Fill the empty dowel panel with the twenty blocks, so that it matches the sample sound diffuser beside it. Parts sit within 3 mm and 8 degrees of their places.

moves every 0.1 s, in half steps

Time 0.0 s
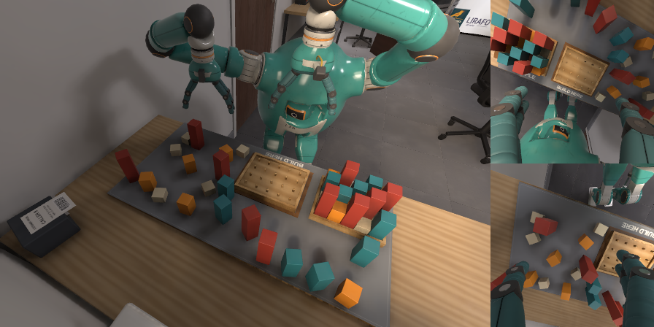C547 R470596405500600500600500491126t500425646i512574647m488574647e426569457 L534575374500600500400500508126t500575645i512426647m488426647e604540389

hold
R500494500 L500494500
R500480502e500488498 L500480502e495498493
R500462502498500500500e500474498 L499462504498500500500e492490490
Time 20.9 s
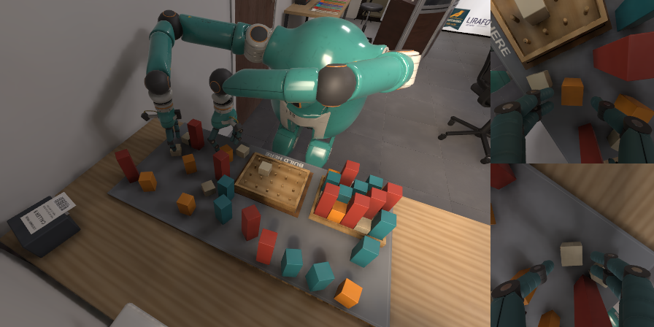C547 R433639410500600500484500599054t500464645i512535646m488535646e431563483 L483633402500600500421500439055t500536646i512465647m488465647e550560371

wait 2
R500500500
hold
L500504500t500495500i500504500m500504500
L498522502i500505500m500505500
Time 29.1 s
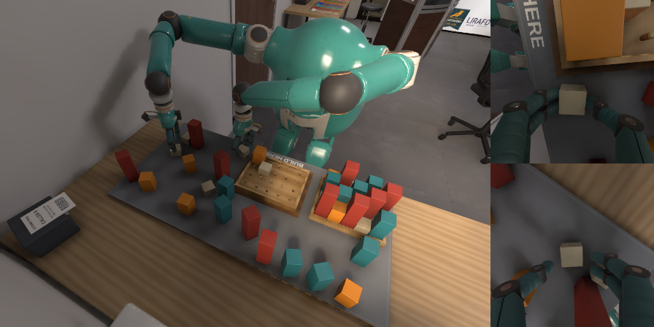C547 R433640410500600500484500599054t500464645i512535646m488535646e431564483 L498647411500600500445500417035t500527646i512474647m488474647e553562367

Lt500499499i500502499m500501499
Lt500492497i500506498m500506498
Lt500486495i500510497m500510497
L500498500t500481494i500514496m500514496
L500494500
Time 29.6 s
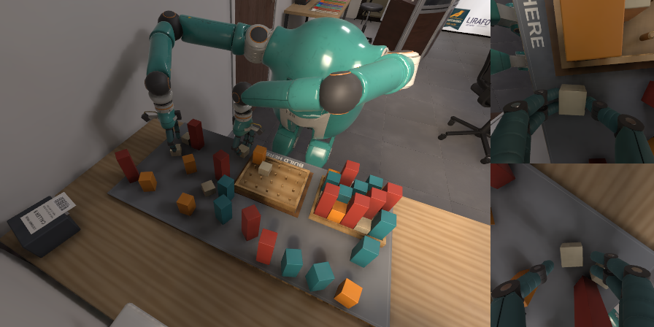C547 R433640410500600500484500599054t500464645i512535646m488535646e431564483 L498647411500600500445500417033t500525645i512475647m488475647e553562367

L500482500
L500464498m500514496
L503438495
L510418490500498498500
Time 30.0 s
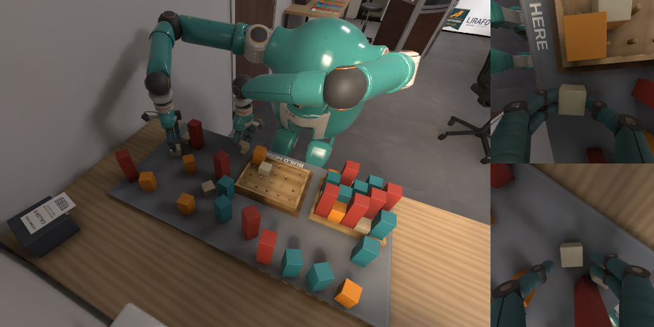C547 R433640410500600500484500599054t500464645i512535646m488535646e431564483 L498639410500600500445500417033t500525645i512475647m488475647e555557366

L524414475
L539422455500496500500e553448465
L552442440500494500500e569458456
L562464432502494498500e576472452
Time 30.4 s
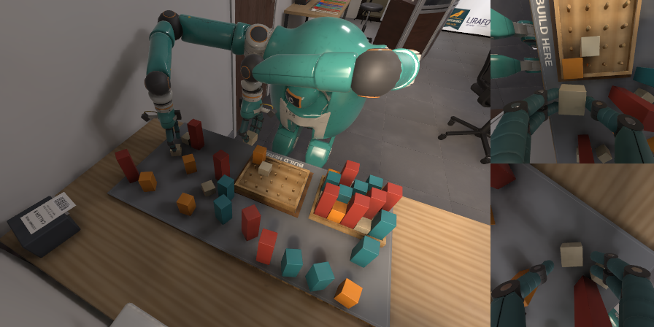C547 R433640410500600500484500599054t500464645i512535646m488535646e431564483 L506622402500600500447500415033t500525645i512475647m488475647e566547359

L568484425502494498500
L568492423500494500500
L570508424500494498500
L568514425500494498500
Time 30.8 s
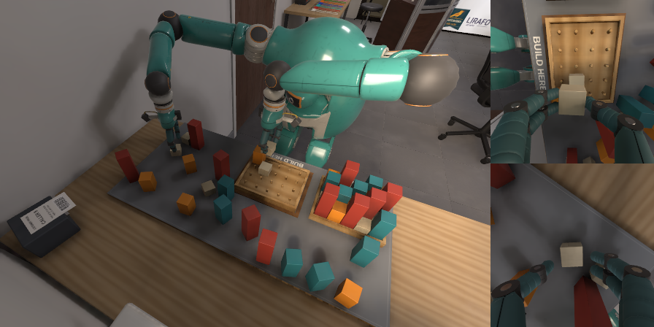C547 R433640410500600500484500599054t500464645i512535646m488535646e431564483 L521621385500600501451501413033t500525645i512475647m488475647e585545349

L568522425500494498500
L566530427500494498500
L562538434500494498500
L554544442500494500500e563520485
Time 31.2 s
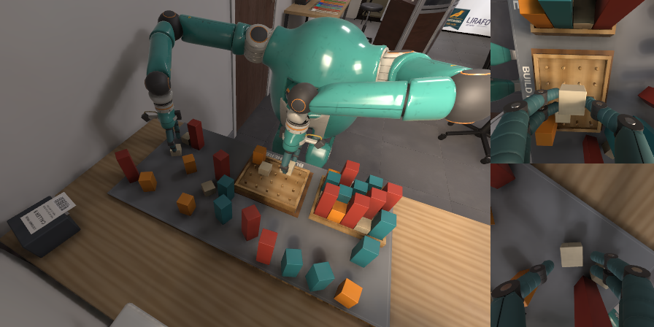C547 R433640410500600500484500599054t500464645i512535646m488535646e431564483 L535627369501600502455502411033t500525645i512475647m488475647e603550342

L536542459e539516490
L519536478
L508528492
L503520497
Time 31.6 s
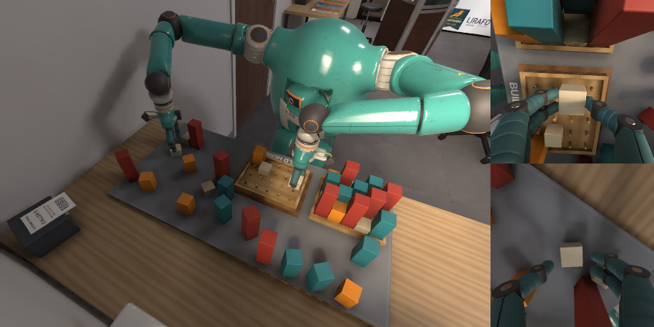C547 R433640410500600500484500599054t500464645i512535646m488535646e431564483 L540635363500600502457502410033t500525645i512475647m488475647e609553341

L500512500
L498508500
hold
hold
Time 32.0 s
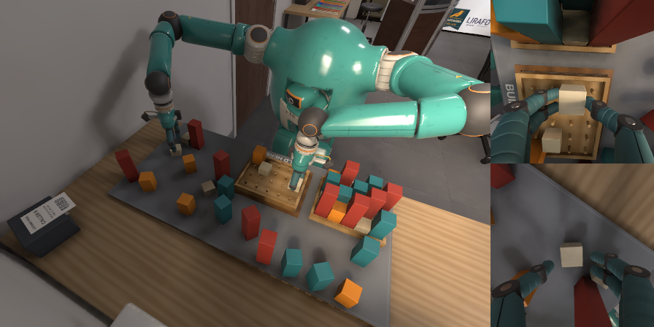C547 R433640410500600500484500599054t500464645i512535646m488535646e431564483 L540637363500600501457501410033t500525645i512475647m488475647e608554340

hold
L500508500498498500500
L502516500
L502520498
L500518498
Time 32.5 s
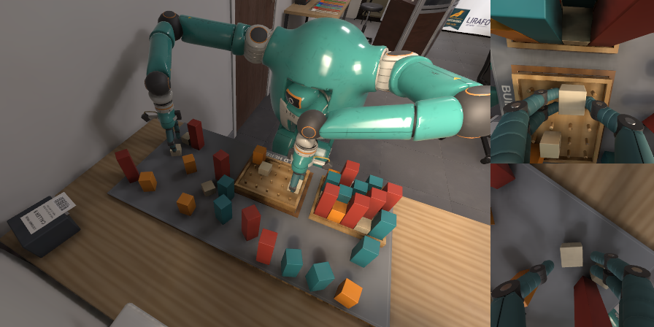C547 R433640410500600500484500599054t500464645i512535646m488535646e431564483 L541640363501600501457501410033t500525645i512475647m488475647e607556340

L500518500
L500516500
L500512500
L500510500
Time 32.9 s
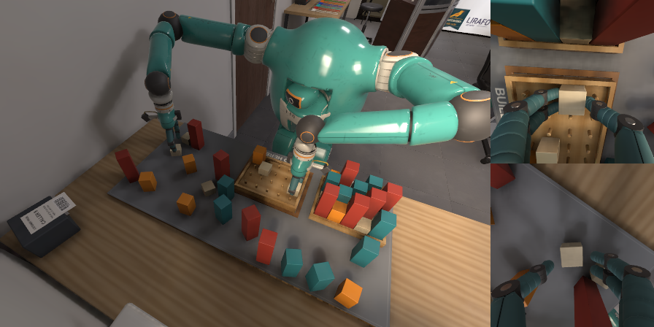C547 R433640410500600500484500599054t500464645i512535646m488535646e431564483 L541643363501600501458501409033t500525645i512475647m488475647e607558340

hold
hold
L500500500
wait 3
R496518499t500502500i500498500m500498500 L500502500t500486496i500512497m500512497
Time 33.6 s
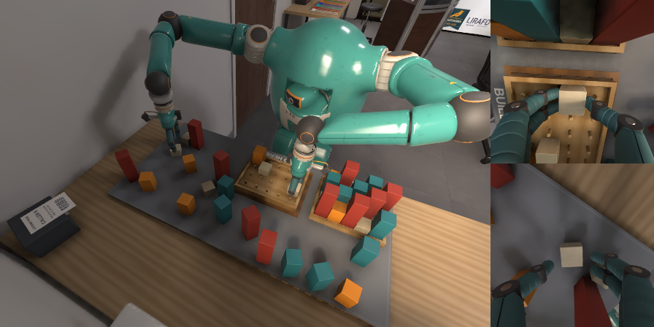C547 R433640410500600500484500599054t500464645i512535646m488535646e431564483 L541644363501600501458501409033t500525645i512475647m488475647e607558340

R494534499t500505500i500495500m500495500 L500504500t500494499i500505499m500505499
R496532499 Lt500501500i500499500m500499500
R498520500t500505500i500495500m500495500 L500500500t500502500i500498500m500498500
R500510500t500505500i500495500m500495500 L500484500t500503500i500497500m500497500
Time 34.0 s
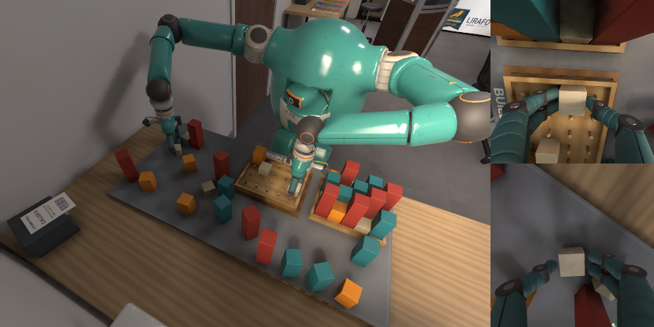C547 R432646410500600500484500599045t500469645i512530647m488530646e430566482 L541644363501600501458501409036t500527645i512474647m488474647e607558340

Rt500505500i500495500m500495500 L500462498t500503500i500496500m500496500
Rt500505500i500495500m500495500 L503432495t500509500i500491500m500492500
Rt500505500i500495500m500495500 L509410488i500493500
Rt500501500i500499500m500499500 L521406472m500495500
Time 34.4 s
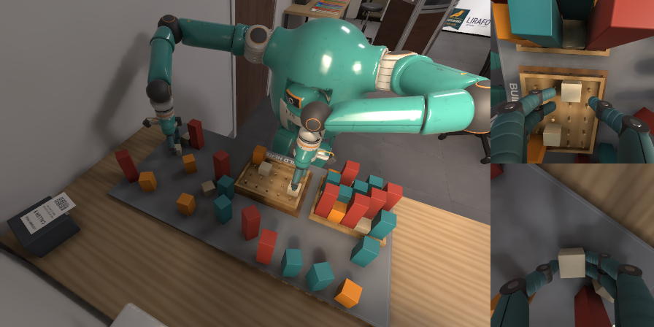C547 R432646410500600500484500599035t500473646i512526647m488526647e430566482 L541630362500600500458501409051t500534646i512466647m488467647e611551341

Rt500506498i500495499m500496499 L533412454500502498500
Rt500513496i500491497m500491497 L545428436e565470512
R500494498t500518494i500487496m500487496 L554442426500502500500e571480514
R500480498i500487496 L557456421500504500500e567490513
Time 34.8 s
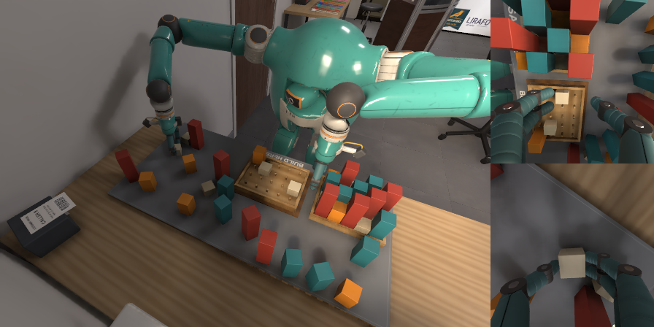C547 R432646410500600500484500599033t500475645i512525646m488525646e430566482 L551614349500600501456501410054t500536645i512465647m488465647e625545344

R500460500t500517494i500486496m500486496 L560470417e563500512
R500432500 L562482414500502500500e553504512
R505412497500498500500 L565494412498502500500
R522408486500494500500 L563504412498504500500
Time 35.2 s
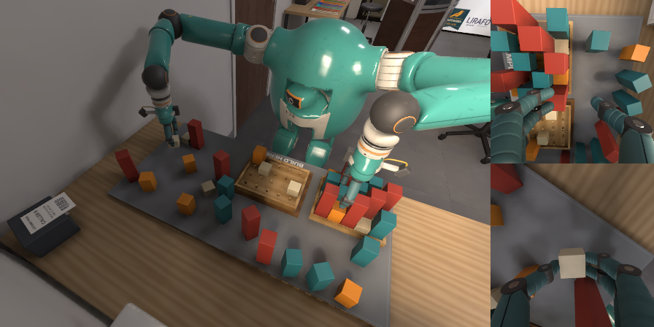C547 R433632410500600500483500599033t500475645i512525646m488525646e431562484 L564609330500600500454500411054t500536645i512465647m488465647e637546346

R542418477500488500500 L562518414
R563434465500480498500 L557536421500502500500
R578446456500476498500 L551548429
R587460450500476500500e499502430 L533554452498502500500
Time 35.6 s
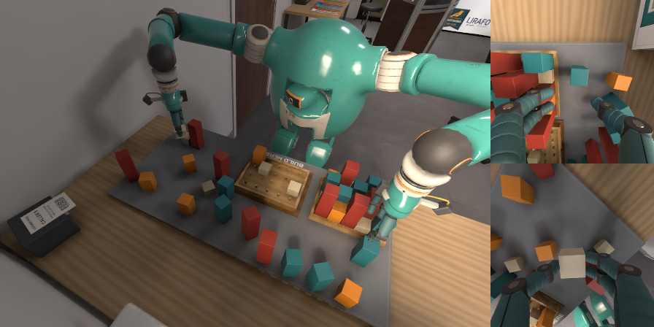C547 R446617403500600500470500595033t500475645i512525646m488525646e431561476 L577616313500600501453501412054t500536645i512465647m488465647e643551347

R591470449500474500500e501502422 L515550477
R591478449500472500500e506504417 L504536493
R593484451500474498500e513504413 L500524500
R593486449500474498500 L500512500
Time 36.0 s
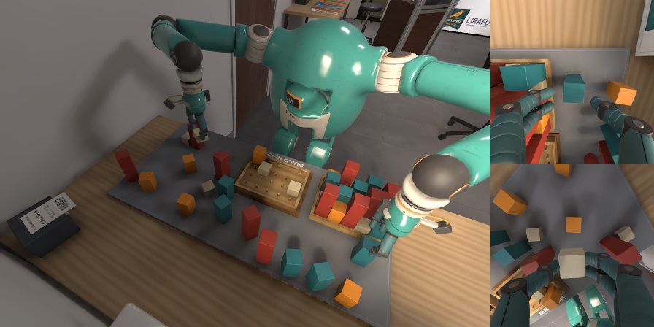C547 R466612392500600500452500588033t500475645i512525646m488525646e432561458 L579624309501600500452500412054t500536645i512465647m488465647e643554346

R594490447500472500500 L500508500
R594498447500472500500
R594500447498474500500
R593504449498472500500
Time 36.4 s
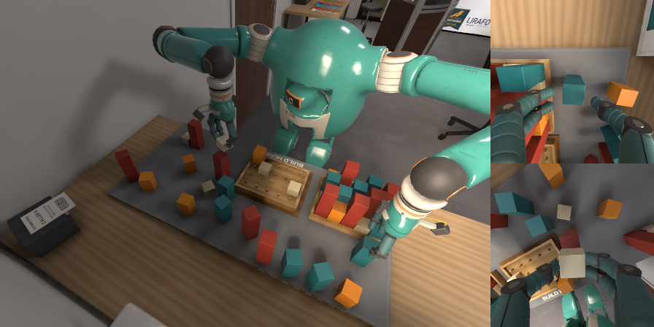C547 R486610380500600500435500576033t500475645i512525646m488525646e440563438 L579625309500600500452500412054t500536645i512465647m488465647e643554346

R593508449500472500500
R594512447500472498500
R594518447498474498500
R591524451498474500500e567510429
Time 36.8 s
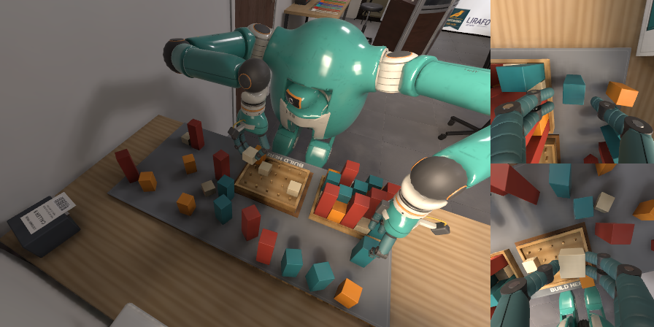C547 R507613369500600500421500561033t500475645i512525646m488525646e452566419 L579625309500600500452500412054t500536645i512465647m488465647e643554346

R589534452500474500500e570510436
R580546454498476500500
R570558460498480500500
R546560476498486500500
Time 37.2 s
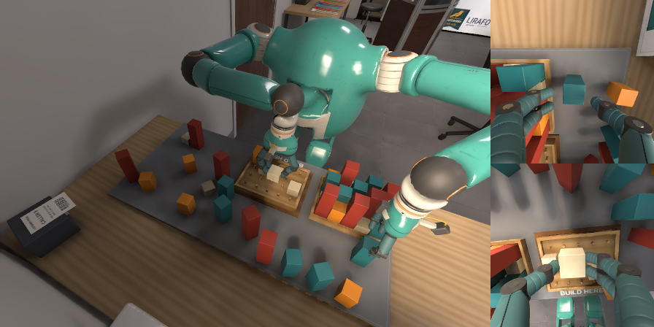C547 R525623359500600501411500546033t500475645i512525646m488525646e467570407 L579625309500600500452500412054t500536645i512465647m488465647e643554346

R523552489
R507536495
R500524500
R500514500
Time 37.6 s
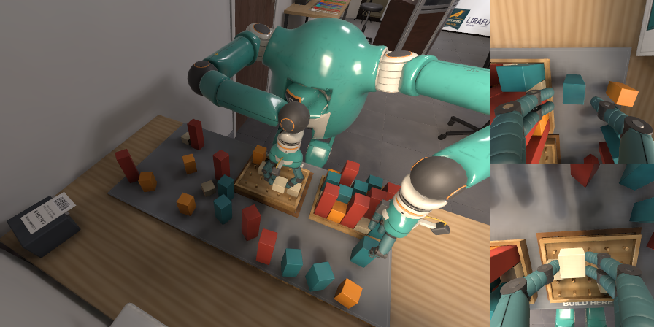C547 R528632357500600500410500543033t500475645i512525646m488525646e470575405 L579625309500600500452500412054t500536645i512465647m488465647e643554346

R500508500
R500504500
hold
hold
hold
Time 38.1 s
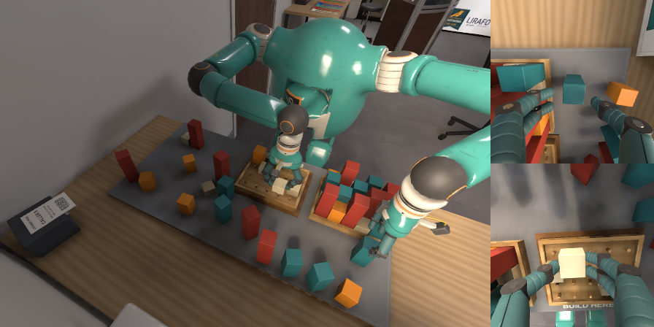C547 R528633357500600500410500543033t500475645i512525646m488525646e470576405 L579625309500600500452500412054t500536645i512465647m488465647e643554346

R500504500502498500500
R502510500
R502514500502500502500
R502516500
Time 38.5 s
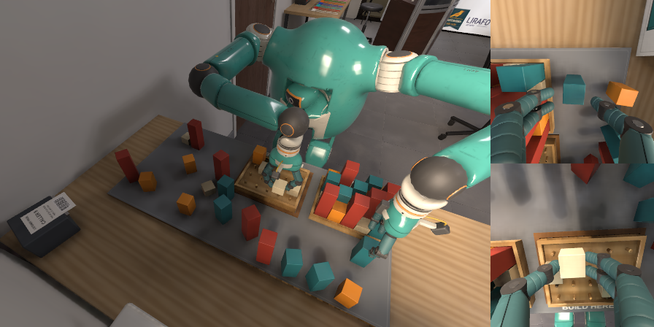C547 R528635357499600501410499543033t500475645i512525646m488525646e470576405 L579625309500600500452500412054t500536645i512465647m488465647e643554346

R500518500
R500518500
R498518500
R500518500
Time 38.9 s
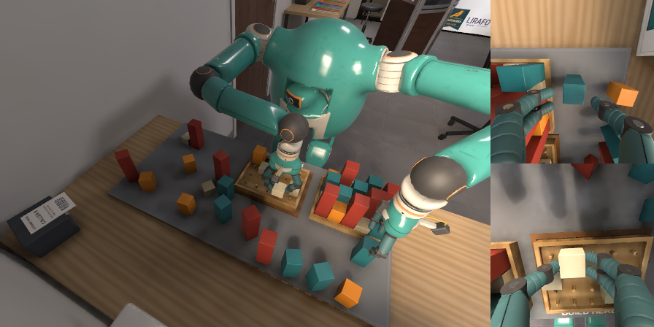C547 R528639357499600501410499543033t500475645i512525646m488525646e471578405 L579625309500600500452500412054t500536645i512465647m488465647e643554346

R500516500
R500516500
R498514500
R498510500
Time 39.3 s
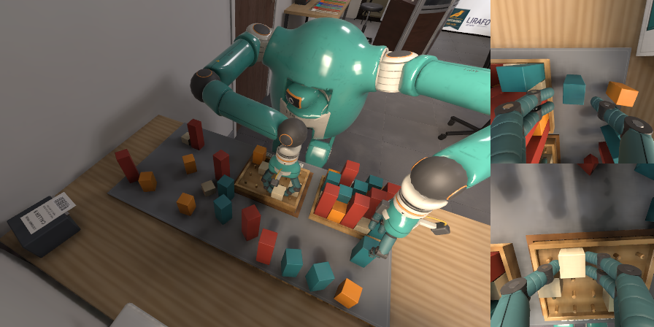C547 R528642357499600501410499543033t500475645i512525646m488525646e471580405 L579625309500600500452500412054t500536645i512465647m488465647e643554346

R500506500
hold
hold
Rt500513496i500490497m500490497 L501522496t500496500i500504500m500504500
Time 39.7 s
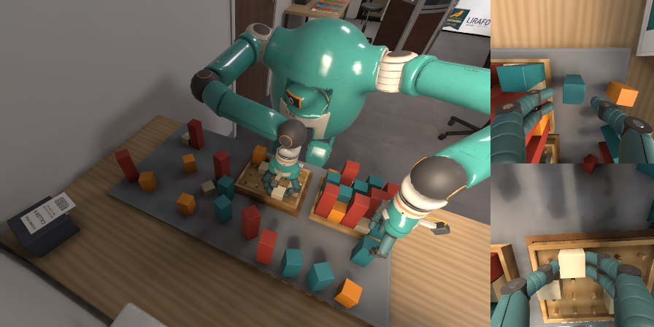C547 R528643357499600501410499543033t500475645i512525646m488525646e471581405 L579625309500600500452500412054t500536645i512465647m488465647e643554346

Rt500504499i500496499m500497499 L499540494t500495500i500505500m500505500
Rt500499500i500501500m500501500 L499538496t500495500i500505500m500505500
R498496500t500498500i500502500m500502500 L500524498t500495500i500506500m500505500
R500482500t500497500i500503500m500503500 L500512500t500495500i500506500m500505500
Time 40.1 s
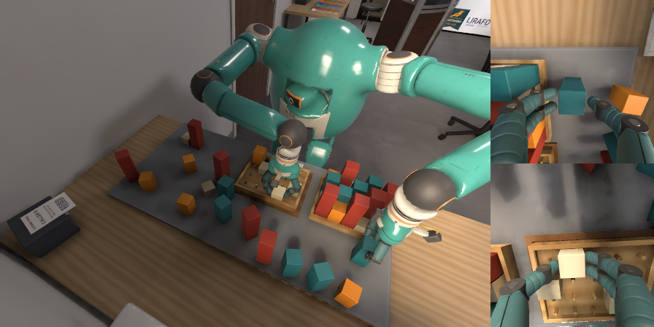C547 R528642357499600501410499543037t500473645i512526646m488526646e471581405 L579633309500600500452500412044t500531646i512470647m488470647e642557345

R496464499t500497500i500504500m500504500 Lt500495500i500506500m500505500
R479440501500506500500t500492500i500508500m500508500 Lt500495500i500506500m500505500
R460424505500514498500i500507500 Lt500495500i500506500m500505500
R441424507500520500500m500505500 Lt500499499i500502499m500501499
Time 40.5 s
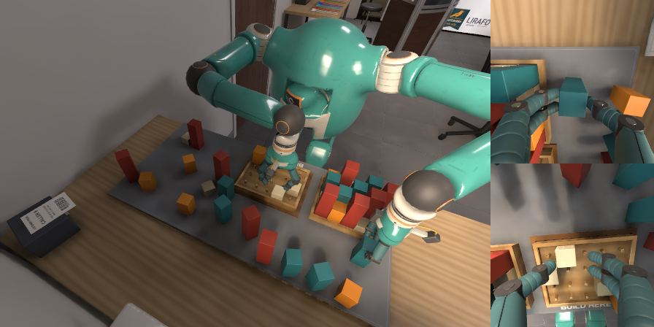C547 R523630358500600501412499547050t500466645i512533646m488533646e467574407 L579633309500600500452500412035t500527646i512475647m488475647e642557345

R424432510500524500500 Lt500492497i500506498m500505498
R414438509500528500500t500499500 L500498500t500485495i500511496m500510497
R408448510500530500500i500501500 L500494500t500481494i500514496m500513497
R405458512500530500500 L496482501m500513496
